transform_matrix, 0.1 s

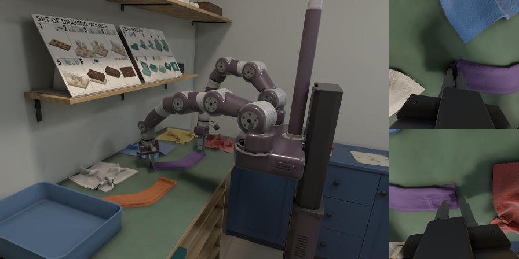R 436 -305 902, 1 10 -99, 0 -99 -10, 30. L 593 -13 877, 2 -20 -98, -80 -59 10, 10. Base. Camera -75 1094 1463, 35 -89 -29, -92 -38 5
right matrix: 1.000 -0.001 0.006 0.436 -0.002 -0.995 0.103 -0.305 0.005 -0.103 -0.995 0.902; gripper: 0.030
left matrix: 0.601 -0.799 0.022 0.593 -0.781 -0.593 -0.199 -0.013 0.172 0.103 -0.980 0.877; gripper: 0.010
base: 0.000 0.000 0.000

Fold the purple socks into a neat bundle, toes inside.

right matrix: 1.000 -0.001 0.005 0.436 -0.002 -0.995 0.103 -0.304 0.005 -0.103 -0.995 0.902
left matrix: 0.601 -0.799 0.020 0.593 -0.781 -0.593 -0.196 -0.014 0.168 0.102 -0.980 0.876; gripper: 0.007
